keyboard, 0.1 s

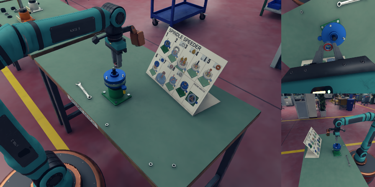R -113 565 858, 0 100 0, -58 1 81, 31. Camera 789, 0 66 75, 100 1 0

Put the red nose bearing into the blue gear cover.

> a2 f6 w1 x10
